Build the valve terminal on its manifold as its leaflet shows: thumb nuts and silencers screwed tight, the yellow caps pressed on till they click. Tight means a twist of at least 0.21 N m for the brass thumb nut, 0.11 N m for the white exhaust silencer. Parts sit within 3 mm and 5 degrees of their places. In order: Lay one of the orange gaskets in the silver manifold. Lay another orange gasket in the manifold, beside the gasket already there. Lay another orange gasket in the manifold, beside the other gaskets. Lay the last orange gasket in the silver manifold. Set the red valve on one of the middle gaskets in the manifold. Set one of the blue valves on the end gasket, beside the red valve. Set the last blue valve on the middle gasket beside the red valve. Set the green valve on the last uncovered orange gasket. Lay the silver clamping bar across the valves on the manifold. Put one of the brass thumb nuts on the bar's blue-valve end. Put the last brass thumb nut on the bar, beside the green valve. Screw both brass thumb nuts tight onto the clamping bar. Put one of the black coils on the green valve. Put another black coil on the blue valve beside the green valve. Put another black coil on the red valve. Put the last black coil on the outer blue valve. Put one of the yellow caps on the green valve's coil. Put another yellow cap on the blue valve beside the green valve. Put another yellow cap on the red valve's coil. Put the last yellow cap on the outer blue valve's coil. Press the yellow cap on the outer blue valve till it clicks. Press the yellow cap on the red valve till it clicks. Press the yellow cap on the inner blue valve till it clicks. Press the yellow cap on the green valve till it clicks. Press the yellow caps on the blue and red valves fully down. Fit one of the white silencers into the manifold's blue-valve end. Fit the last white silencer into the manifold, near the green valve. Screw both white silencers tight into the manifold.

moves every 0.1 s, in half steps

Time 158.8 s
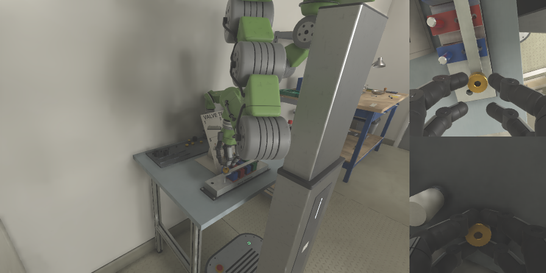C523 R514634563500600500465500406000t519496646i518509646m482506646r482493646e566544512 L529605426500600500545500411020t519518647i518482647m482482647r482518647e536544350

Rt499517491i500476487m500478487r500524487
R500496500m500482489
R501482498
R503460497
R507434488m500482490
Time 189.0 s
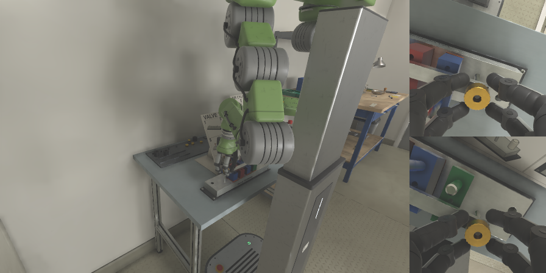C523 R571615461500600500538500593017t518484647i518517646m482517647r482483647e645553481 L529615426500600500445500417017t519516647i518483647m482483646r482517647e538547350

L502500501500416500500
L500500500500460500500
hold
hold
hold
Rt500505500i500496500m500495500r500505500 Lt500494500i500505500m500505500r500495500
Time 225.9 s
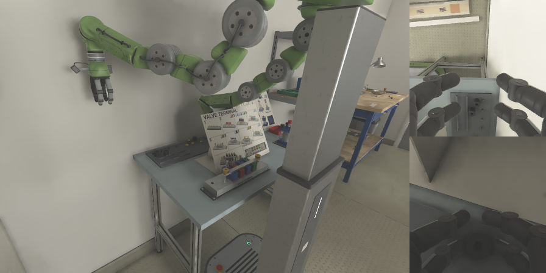C523 R533629532545585473449500414015t519484646i518515645m482521647r482479647e562547505 L400554453500600500436500577038t519527647i518473647m482473647r482527646e471510428

R504474498502500501500m500496500
R501450498505498504500i500502501r500504499
R495422496515498513500m500495500
R491394492526500522500m500495499r500505499
R488378490534500528500m500494498r500506499 L506496500500500500500
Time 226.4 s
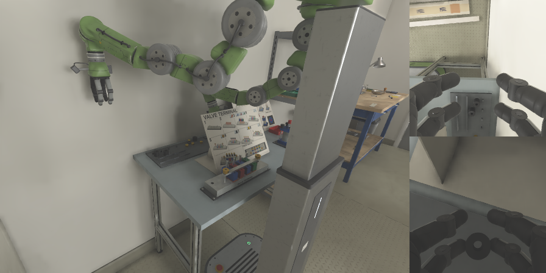C523 R531609532533593487449507414020t519482647i518518647m482520648r482479647e572551496 L400554453500600500436500577038t519527647i518473647m482473647r482527646e471510428

R485372490535500530500
R485370490535502530500m500494498r500507498
R486370488537502531500m500494498
R492374478535504530500m500493498r500508498
R500378463532506530500 L503498500
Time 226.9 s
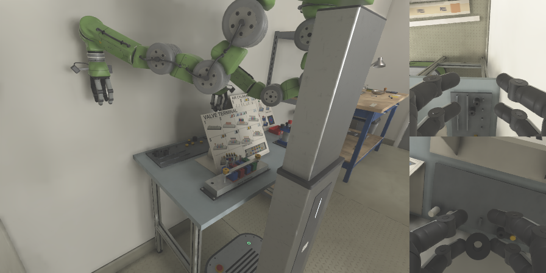C523 R526574528504598521443519420020t519482647i518518647m482520647r482480647e584547483 L400554454500600500436500577038t519527647i518473647m482473647r482527646e471510428

R517396439526510532500m500492497r500508497
R536420413517514533500r500509497
R552456397502516523500
R559490393487518513500r500509497
R559522393470520501500m500491497
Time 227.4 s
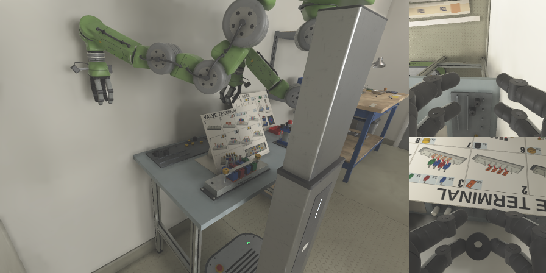C523 R537561502486596526429509430020t519482647i518518647m482520647r482480647e605544471 L401553453500600500436500577038t519527647i518473647m482473647r482527646e471510428

R556544398456520490500r500510497
R551560405450522482500m500490497
R547572409449524480500
R545582412450524479500r500511496
R544590417452524476500m500489496
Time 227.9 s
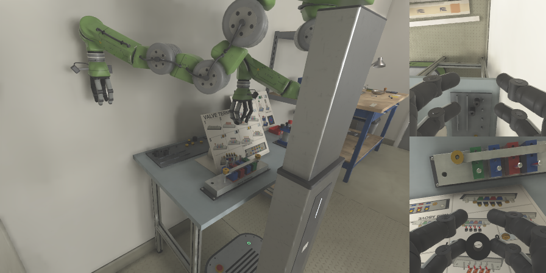C523 R550579476504599483415495447020t519482647i518518647m482520647r482480647e618539467 L400554453500600500436500577038t519527647i518473647m482473647r482527646e471510428

R540594421454526474500
R539594426457526474500r500511496
R534580437465522476500r500512496e507536495
R525562451474516481500m500488496
R517538470483510489500
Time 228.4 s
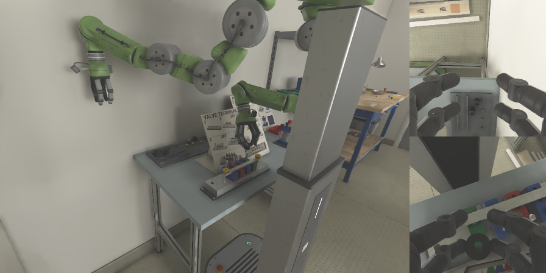C523 R559600458518586452406500465020t519482647i518518647m482520647r482480647e621550466 L400554453500600500436500577038t519527647i518473647m482473647r482527646e471510428

R506514490r500513496
Rm500487496
R503500500r500513495
hold
Rr500514495
Rm500486495
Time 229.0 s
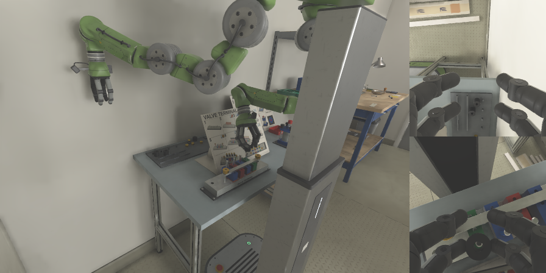C523 R559601458518585450406500466020t519482647i518518647m482520647r482481647e621551466 L400553453500600500436500577038t519527647i518473647m482473647r482527646e471510428

R503502500
Rm500485495r500514495
hold
Rr500515495
hold
R503502500m500484495
R503508500
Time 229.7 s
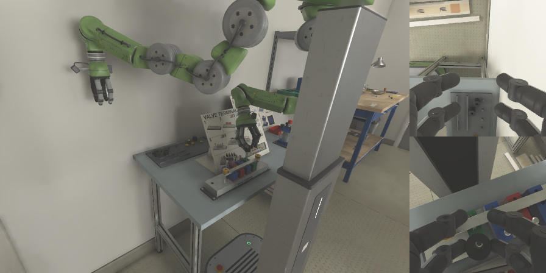C523 R559601458518585450406500466020t519482647i518518647m482520647r482481647e621551466 L400553453500600500436500577038t519527647i518473647m482473647r482527646e471510428

R503512500r500516495
R501510498499502502500
R501508498m500483494
R503508500
R504506498r500517494
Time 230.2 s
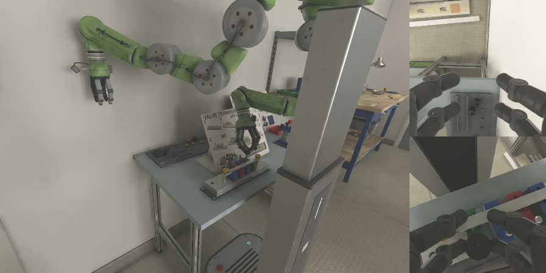C523 R559604458518585450406500467020t519482647i518518647m482519647r482481647e621553466 L400553453500600500436500577038t519527647i518473647m482473647r482527646e471510428

R503502500
Rm500482494
hold
hold
R503516500m500482493r500518493
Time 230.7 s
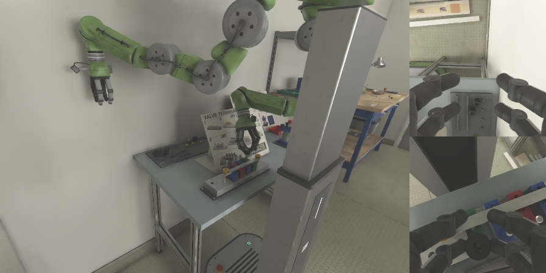C523 R559605458517585450406500467020t519482647i518518647m482519647r482481647e621553466 L400554453500600500436500577038t519527647i518473647m482473647r482527646e471510428

R503534500
R504536498m500481493
R503528500
R503516500r500519493
hold
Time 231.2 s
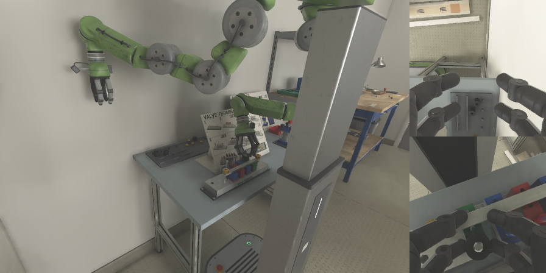C523 R559613458518585450406500467020t519482647i518518647m482519647r482481647e621557466 L400554453500600500436500577038t519527647i518473647m482473647r482527646e471510428

hold
R503500500500498500500t500497500i500503500m500483493r500517493
Rt500492500i500508500m500489494r500510494
Rt500489500i500510500m500493495r500506495
R503498500m500495495r500505495
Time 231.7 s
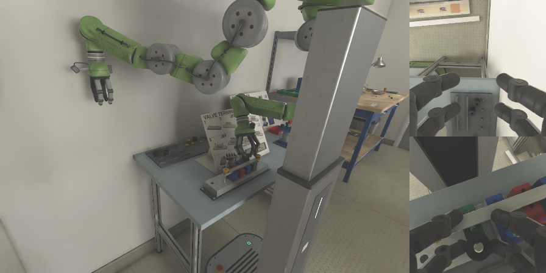C523 R559613458518585450406500466032t519475647i518524647m482520646r482480645e621557466 L400554453500600500436500577038t519527647i518473647m482473647r482527646e471510428

R503496500502502501500i500505500m500496496r500503497
Rm500498497r500501498
Rm500499499r500500499
Rm500501500r500499500
Rm500501501r500497501
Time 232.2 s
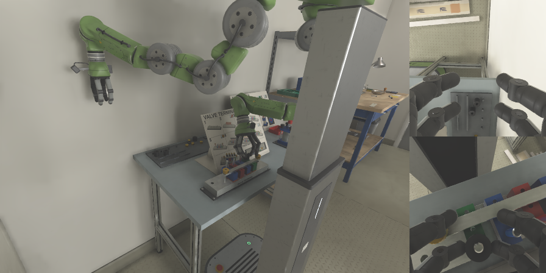C523 R559612457517585450406500467042t519471647i518529647m482521644r482479643e622557466 L400553453500600500436500577038t519527647i518473647m482473647r482527646e471510428

Rm500503501r500496502
Rm500504502r500494502
Rm500506502r500495502
Rm500505502r500496502
R503500500
